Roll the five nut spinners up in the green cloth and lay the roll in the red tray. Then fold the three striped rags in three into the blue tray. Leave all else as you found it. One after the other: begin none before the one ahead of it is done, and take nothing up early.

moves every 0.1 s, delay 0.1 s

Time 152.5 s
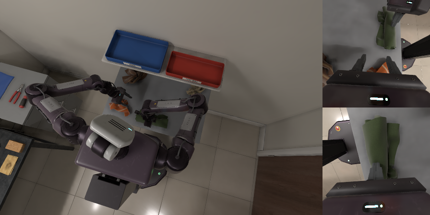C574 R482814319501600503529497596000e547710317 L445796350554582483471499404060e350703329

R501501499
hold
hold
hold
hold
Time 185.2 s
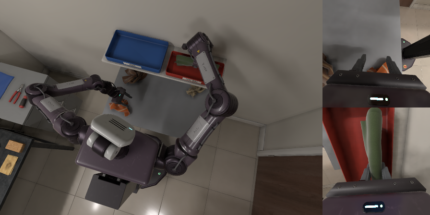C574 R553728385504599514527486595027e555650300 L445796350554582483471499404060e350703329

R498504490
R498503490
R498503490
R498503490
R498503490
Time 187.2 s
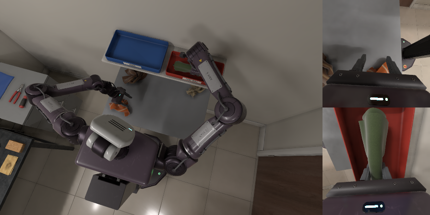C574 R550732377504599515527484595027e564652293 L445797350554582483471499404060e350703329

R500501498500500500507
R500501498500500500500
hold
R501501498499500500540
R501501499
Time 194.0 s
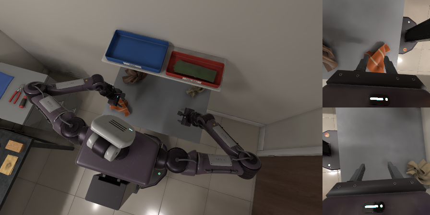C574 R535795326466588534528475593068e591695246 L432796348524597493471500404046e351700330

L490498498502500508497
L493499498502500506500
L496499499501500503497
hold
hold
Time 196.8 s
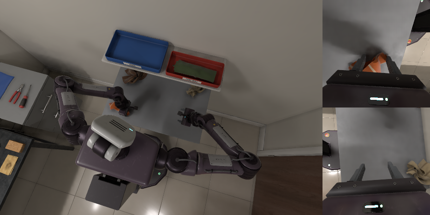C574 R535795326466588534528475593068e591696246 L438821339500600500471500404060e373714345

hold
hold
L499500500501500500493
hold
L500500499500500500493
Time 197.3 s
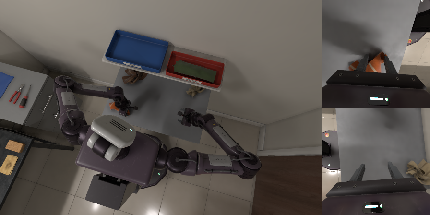C574 R535795326466588534528475593068e591696246 L438821339500600500471500404046e373714345

hold
L499499499500500500493
hold
L499500500500500500493
hold
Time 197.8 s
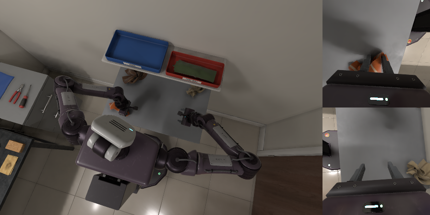C574 R535795326466588534528475593068e591696246 L438820339500600500471500404026e373714345

L500499499500500500493
L500499499
L499499500500500500493
L499500500
L499500499500500500496
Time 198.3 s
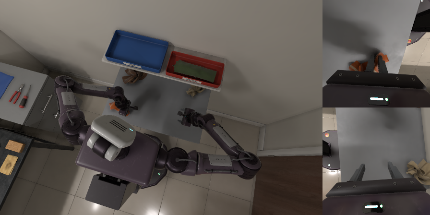C574 R535795326466588534528475593068e591696246 L438820339500600500471500404011e373714345

hold
L499500499500500500497
hold
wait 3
L500500500500500499504
hold
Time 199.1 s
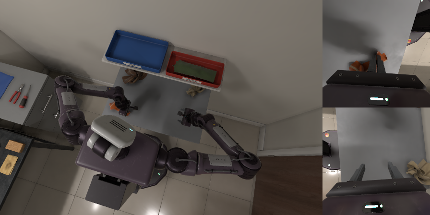C574 R535795326466588534528475593068e591696246 L438820339500600500471500404003e373714345

L499500499
hold
hold
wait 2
R499498499 L500498499
R499492499e500493502 L500493499e503492502
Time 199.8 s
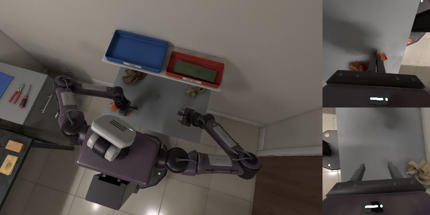C574 R535795326466588534528475593068e591696246 L438820339500600500471500404003e373714344

R499485499e500485503 L499486500e503484502
R499479499e500481502 L499479500e501481501
R499477499e500483500 L499477499e500482500
R499480499e500484501 L499480499e501483500
R500483498e500483502 L499482499e502483500
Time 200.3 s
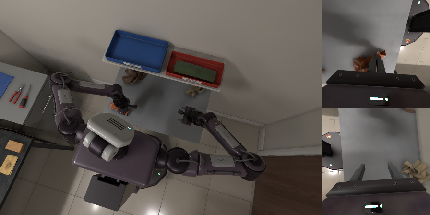C574 R535785326466588534528475593068e591688245 L438811339501600500471500404003e372707345

R500481500e500482503 L499482499e502482500
R500480500e500481503 L499481500e502481501
R499482499e500483503 L499482499e502483501
R499485499e500485503 L499485499e502486500
R499485498e500484503 L499484500e502485500
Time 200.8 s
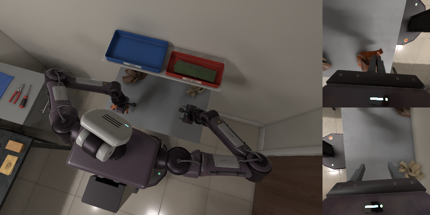C574 R535775326466588534528475593068e591679245 L438801339500600499471500404003e372696345

R499483499e500483503 L500483500e502484500
R499481500e500482503 L500482499e502483500
R500481499e500481503 L499482499e502482500
R500484499e500482504 L499484499e502483500
R499491499e500487506 L499491499e503488500
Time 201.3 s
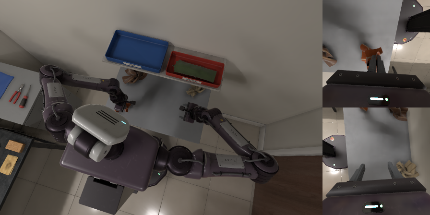C574 R535766326466588534528475593068e591669245 L438792339500600500471500404003e373687345

hold
hold
hold
hold
hold
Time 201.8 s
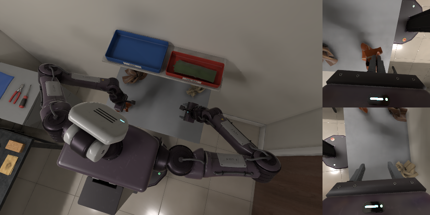C574 R535765326466588534528475593068e591666246 L438791339500600499471500404003e373684345

hold
hold
R498498499500500503497 L502494499
R496497498500499505500 L505487499500500499500
R494496497500499508500 L509480498500500498500
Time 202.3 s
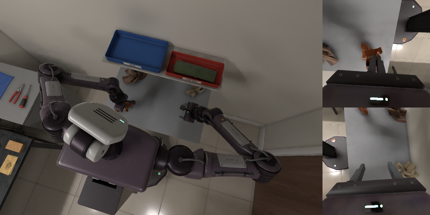C574 R534765326464587534528476593068e591666246 L439789339501600500471500404003e373684345

R493495496501499511500 L511475497499500498500
R491494496501498513497 L514469497499501497500
R489493495501498515497 L517464497499501496500
R489492496501498516500 L518463497499500496500
R490492495501498516497 L518463497499500496500
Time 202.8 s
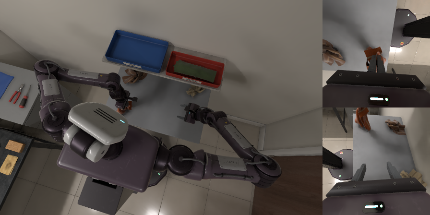C574 R530762324444576533530482593062e591666242 L447773338507600498471500404003e373679346

R490492495501498516500 L518462497498500496500e506483507
R489492495501498516497 L518462497498500496500e507482507
R489492495501498516500 L518462497499500496500e508478507
R490492495501498516497 L518462496499500496500e508474507
R490491495501498516500 L518462497499500496500e509470507
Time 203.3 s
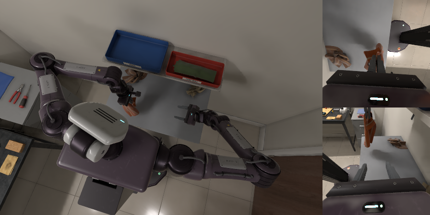C574 R524758322422554532531489594053e591667242 L457752337514599496471500404003e376670350

R490491496501498517497 L517462497498500496500e508471504
R490492495501499516500 L517463497498500496500e507474502
R491491495501499515497 L517464497499500496500e507473501
R492492495501498513500 L514468497499500496500e507478499
R493493497501498511497 L511473497499501497500e503486500
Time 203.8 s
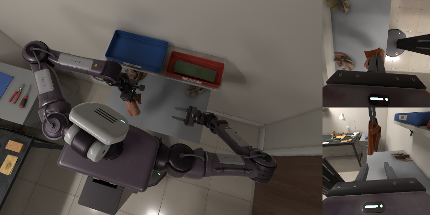C574 R520753320409528530530497595047e591670246 L467732335522597494471501404003e380654351

R494495498500499508500 L508481498e504491501
R496497498500500506496 L505488499500500499500
R498498498 L502494499
L499498499500500499500
hold
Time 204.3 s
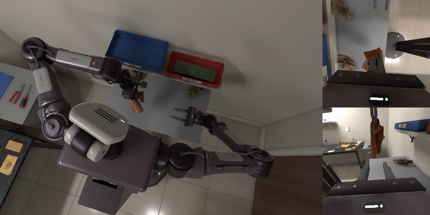C574 R519752319406517529529500596040e591673249 L471724335524597493471501404003e382649351

hold
hold
hold
R498499500
hold
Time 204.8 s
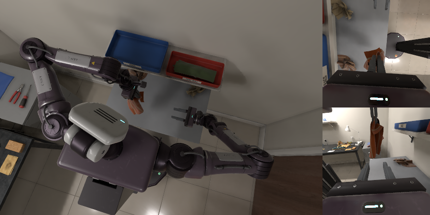C574 R518752319406517529529500596040e591673249 L471724335524597493470501404003e382649351

hold
hold
hold
L499499499
hold
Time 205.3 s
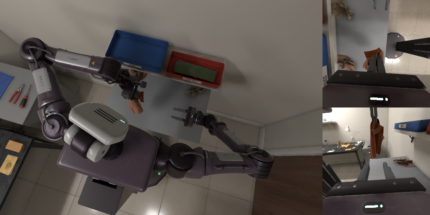C574 R518752319406517529529500596040e591673249 L471724335524597493470501404003e382649351

hold
hold
hold
hold
hold
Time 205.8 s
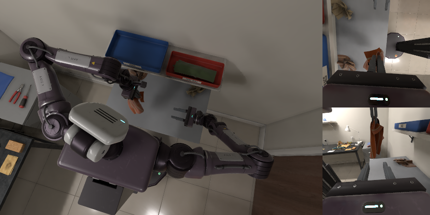C574 R518752319406517529529500596040e591673249 L471724335524597493470501404003e382649351

hold
hold
hold
hold
hold
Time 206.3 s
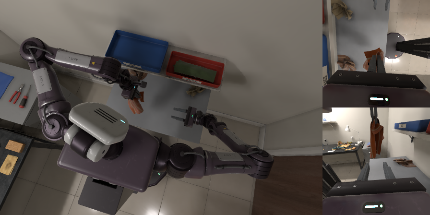C574 R518752319406517529529500596040e591673249 L471724335524597493470501404003e382649351

hold
hold
hold
hold
hold
hold
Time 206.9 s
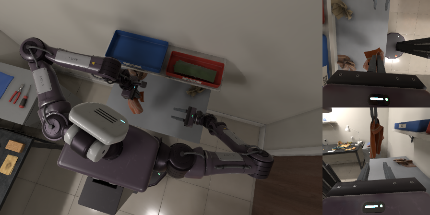C574 R518752319406517529529500596040e591673249 L471724335524597493470501404003e382649351

hold
hold
hold
hold
hold
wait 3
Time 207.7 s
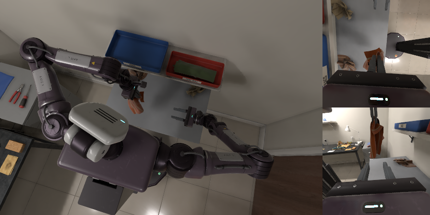C574 R518752319406517529529500596040e591673249 L471724335524597493470501404003e382649351

hold
R498500499500500500496
R496502500 L499500499501503500500
R494503502 L499500499502507499500
R491505503500500501500 L498499499503511499500
R489508503 L498499499503514499500
R487510504501500501500 L498499499504515499500
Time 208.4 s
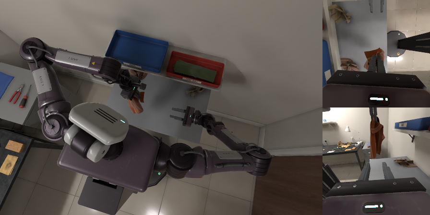C574 R515754320405516529529501596036e590674251 L471724335524597493459504409003e382649351

R485511505501500502500 L499500499504516499500
R483511505501500502500 L499500499504517499500
R484511505501500502500 L499499499504517498500
R484512505 L498499499504516498500
R484512505500500501500 L498499499505516499500
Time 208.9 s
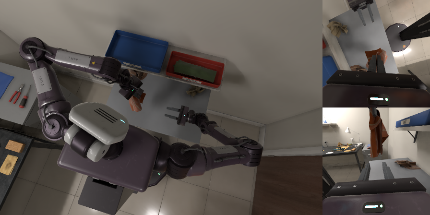C574 R508760323405512528529500596036e588682259 L471724335525597493433511427003e382648351

R484511505500501501500 L499499499505516499500e501495500
R485511504501501502500 L499500499504516498500
R487509504 L499500499504516498500
R489507504500500501500 L499500499504514499500
R492505502 L499499499503511499500
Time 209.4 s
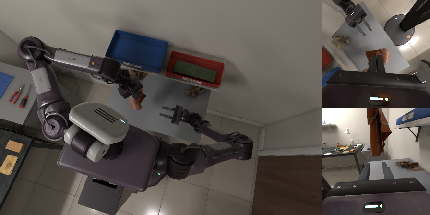C574 R500766326405509529529500596036e585690264 L471724335525597493415519452003e381647351

R495504501500500500500 L499499499502508500500
R496501500
R498500499
hold
hold
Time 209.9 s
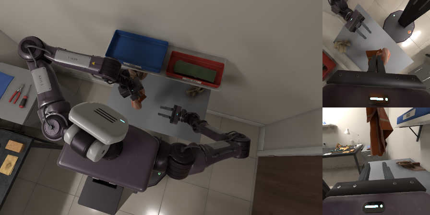C574 R498768327405509529529500596036e583693266 L471724335524597493410520460003e382647351

hold
hold
hold
hold
L499499499501503499500
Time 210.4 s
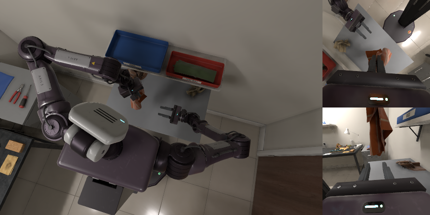C574 R498768327405509529529500596036e583693266 L471724335524597493410520460003e382647351

L499499499502507499500
L498500499503511499500
L498500499503513499500
L499499499504515499500e500497500
L499499499504516499500
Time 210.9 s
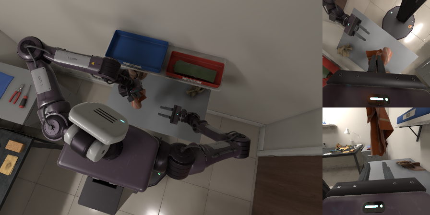C574 R498768327405509529529500596036e583693266 L471724335525597493405523477003e381647351

L499499499504516498500
L499500499504515498500
L499500499504515499500
L499499499504516499500e502495499
L499499499504516499500
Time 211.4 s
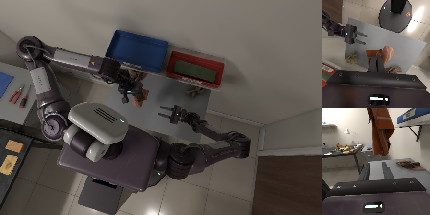C574 R498768327405509529529500596036e583693266 L471724335525597493404526509003e381645350

L499499499504516498500
L499500499504516498500
L499500499504516499500
L499499499504515499500
L499499499504513499500
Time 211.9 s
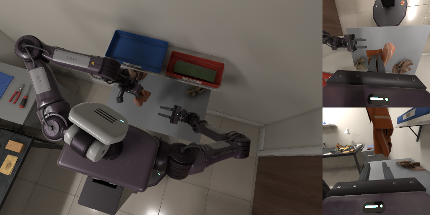C574 R498768327405509529529500596036e583693266 L471724335525597492412526539003e381644350

L499500499503510499500
L499500498502507499500
hold
L498499499500501500500
hold
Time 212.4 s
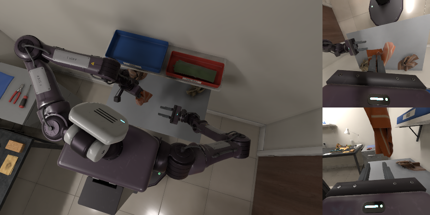C574 R498768327405509529529500596036e583693266 L471724335525596493418525552003e381644350

hold
hold
hold
hold
hold
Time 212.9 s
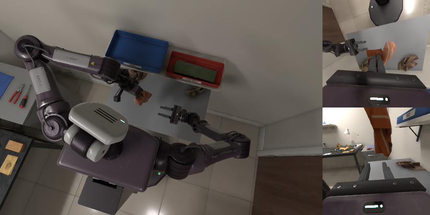C574 R498768327405509529529500596036e583693266 L471724335525596492418525552003e381644350

hold
hold
hold
hold
R498500501501500502500 L498498498500504500500
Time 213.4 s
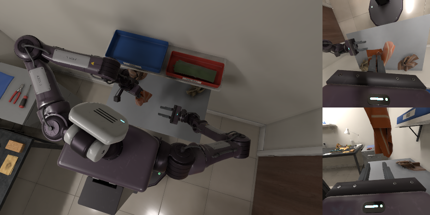C574 R498768327405509529529500596036e583693266 L471724335525596492418525552003e381644350

R498500503502500504500 L498495497500509500500
R497500504502500505500 L497493497500513500500
R496501505502500507500 L496492497500516500500
R496501506502500508500 L496492496500517500500e501491498
R496501507503500509500 L495491496500518500500
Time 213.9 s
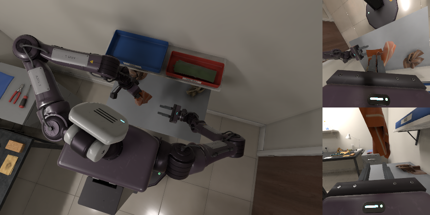C574 R497769329404498529529500596036e580698267 L470721334523597487432525568003e381642349

R496501507503500509500 L495491496500518500500
R496502507503500509500 L496492496500517500500
R496501508503500510500 L496492496500517500500
R496501507503500510500 L495491496500518500500
R496502507503501509500 L495491496500518500500
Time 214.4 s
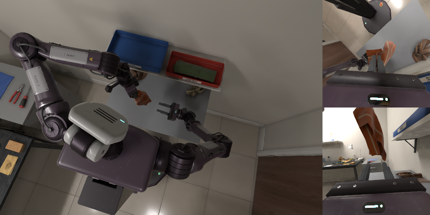C574 R496770334406479528528500596036e571711267 L468717332517596480458525587003e382638348

R497501507502501509500 L495492496500517500500
R497501506502500508500 L495492496500517500500
R497501504502500507500 L496492496500516500500
R498500503502500505500 L497493497500513500500
R499500502501500503500 L497495497500510500500
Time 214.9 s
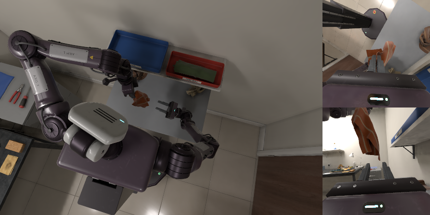C574 R495771338411464527529500596036e559722267 L466713331510596476488525596003e384634348

R499500501
hold
hold
hold
hold
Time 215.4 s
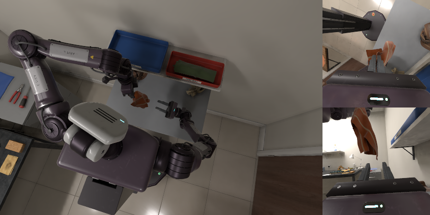C574 R494771338411463527529500596036e556724267 L465712330509596475494526596003e385633348

hold
hold
hold
hold
hold
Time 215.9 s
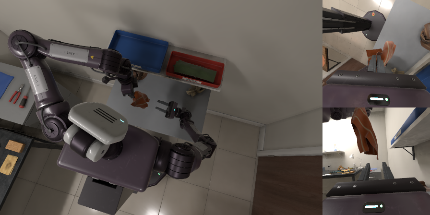C574 R494771338411463527529500596036e556724267 L465712330509596475494526596003e385633348

hold
hold
R493498501
R486497503
R479495506
R476495507
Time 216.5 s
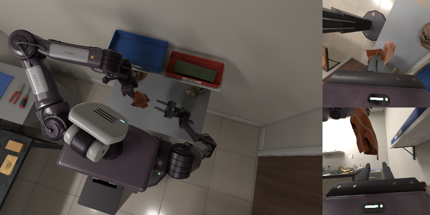C574 R492770339411463527529500596036e555724268 L465712330509596475494526596003e385633348

R476494506
R479494505
R482493504
R484493504
R486493503
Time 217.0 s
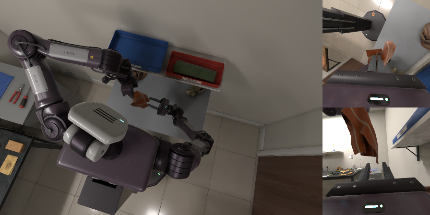C574 R480768343411463527529500596036e553724271 L465712330509596475494526596003e385633348

R488494502
R493496501
hold
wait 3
R500500498
R501500498
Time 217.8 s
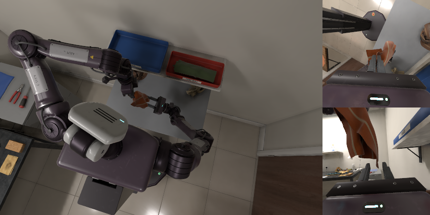C574 R475765344411463527529500596036e553724273 L465712330509596475494526596003e385633348

hold
R500499499
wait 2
R499497499500500500493
R498495500
R498496500
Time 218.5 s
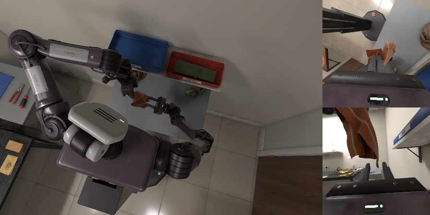C574 R475765344411463527529500596036e554724273 L465712330509596475494526596003e385633348

R499498499
hold
R500499499500500500493
hold
R499499499501500500493
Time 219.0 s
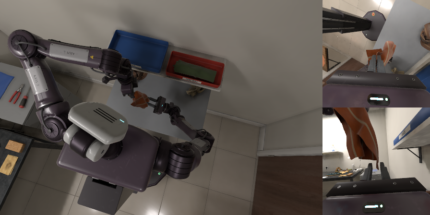C574 R475764344411463527529500596022e554723273 L465712330509596475494526596003e385633348

hold
R500499499500500500495
hold
R500499498500500500497
hold
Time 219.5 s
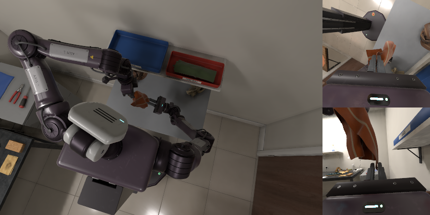C574 R475764344411463527529500596009e554723273 L465712330509596475494526596003e385633348

R499500499500500500497
hold
hold
R500499499500500500504
hold
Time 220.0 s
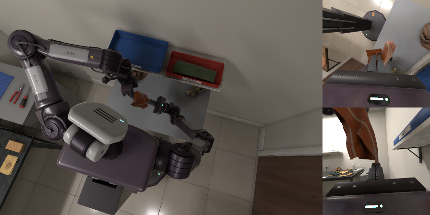C574 R475764344411463527529500596002e554723273 L465712330509596475494526596003e385633348

R501497499500500499500 L499500499500499500500
R502494498499500496500 L497502500500497500500
R504490497498500492500 L494504501500493500500
R507485495497500488500e537467508 L492505502500490500500
R509482494496500485500 L490506503501488500500e485505496
